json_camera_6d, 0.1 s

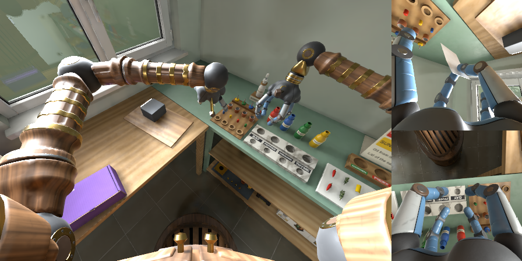R 346 -64 697, -25 76 60, 3 -62 79, 62, tips 0 -41 179, 41 0 179, 0 41 179, -41 0 179. L 58 -185 734, -1 -6 100, -64 76 4, 0, tips 0 15 178, 123 0 174, 0 -2 176, -122 0 174. Base. Head 0 52. Camera 1558, 0 -61 -79
{"right": {"position": [0.346, -0.064, 0.697], "rotation": [-0.967, -0.217, -0.136, 0.028, -0.616, 0.787], "gripper": 0.062, "thumb": [0.000, -0.041, 0.179], "index": [0.041, 0.000, 0.179], "middle": [0.000, 0.041, 0.179], "ring": [-0.041, 0.000, 0.179]}, "left": {"position": [0.058, -0.185, 0.734], "rotation": [0.765, 0.642, 0.050, -0.644, 0.764, 0.041], "gripper": 0.000, "thumb": [0.000, 0.015, 0.178], "index": [0.123, 0.000, 0.174], "middle": [0.000, -0.002, 0.176], "ring": [-0.122, 0.000, 0.174]}, "base": [0.000, 0.000, 0.000], "head": [-0.001, 0.907]}

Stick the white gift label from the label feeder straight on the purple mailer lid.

{"right": {"position": [0.347, -0.063, 0.697], "rotation": [-0.967, -0.216, -0.134, 0.029, -0.616, 0.787], "gripper": 0.062, "thumb": [0.000, -0.041, 0.179], "index": [0.041, 0.000, 0.179], "middle": [0.000, 0.041, 0.178], "ring": [-0.041, 0.000, 0.179]}, "left": {"position": [0.059, -0.185, 0.734], "rotation": [0.765, 0.642, 0.050, -0.644, 0.764, 0.041], "gripper": 0.000, "thumb": [0.000, 0.012, 0.176], "index": [0.123, 0.000, 0.173], "middle": [0.000, 0.001, 0.174], "ring": [-0.123, 0.000, 0.174]}, "base": [-0.011, -0.007, 0.082], "head": [-0.003, 0.907]}
